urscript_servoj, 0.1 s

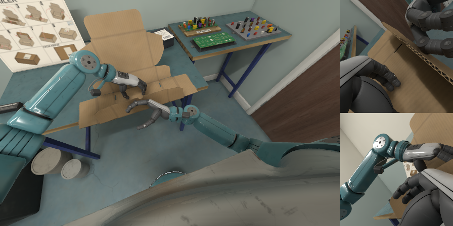R joints 19 23 -35 107 117 -32 -12, 415 38 844, -29 96 1, 93 28 23, 65, tips 15 8 124, 21 85 125, -2 91 124. L joints 75 18 -59 77 80 -72 -45, 572 19 798, 7 -1 -100, 0 100 -1, 60, tips 19 -9 125, 21 -83 126, 4 -86 125. Torso joints 183. Base. Camera 185 -22 1219, 48 -17 -86, -33 -94 0
servoj([0.3257, 0.3985, -0.6095, 1.8622, 2.0363, -0.5615, -0.2015]) # right
rq_move(82) # right
set_thumb([0.015, 0.008, 0.124]) # right
set_index([0.021, 0.085, 0.125]) # right
set_middle([-0.002, 0.091, 0.124]) # right
servoj([1.3064, 0.3224, -1.0292, 1.3524, 1.4021, -1.2521, -0.7795]) # left
rq_move(95) # left
set_thumb([0.019, -0.009, 0.125]) # left
set_index([0.021, -0.083, 0.126]) # left
set_middle([0.004, -0.086, 0.125]) # left
set_torso([0.183])
set_base([0.000, 0.000, 0.0000])

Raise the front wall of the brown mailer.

servoj([0.1953, 0.3639, -0.4815, 1.8241, 2.1741, -0.7499, -0.4109]) # right
rq_move(88) # right
set_middle([0.001, 0.087, 0.125]) # right
servoj([1.2823, 0.3274, -1.0317, 1.3391, 1.4007, -1.2346, -0.8046]) # left
rq_move(84) # left
set_thumb([0.017, -0.006, 0.125]) # left
set_index([0.021, -0.085, 0.126]) # left
set_middle([0.004, -0.085, 0.125]) # left
